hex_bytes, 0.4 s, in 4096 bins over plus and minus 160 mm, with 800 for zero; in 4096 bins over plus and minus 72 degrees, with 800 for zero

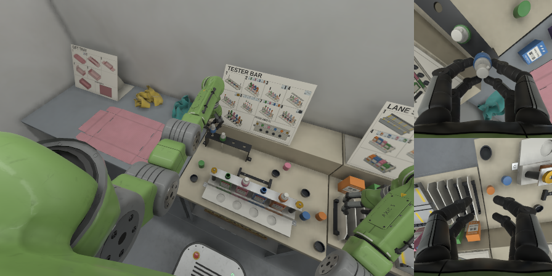R 529 653 165, -1 100 0, -85 0 53, 37, tips 18 -26 147, 18 26 147, -18 26 146, -18 -26 147. L 23 693 601, 0 100 0, -93 0 -36, 27, tips 18 20 147, 18 -23 147, -18 -10 144, -18 9 144. Base. Camera 849, 0 80 60, 100 0 0

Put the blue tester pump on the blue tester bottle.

800800800800800800B508008008008008008008008008008008008009407C43CC8057F97E3E66800800800800800800800800800800800800800800800
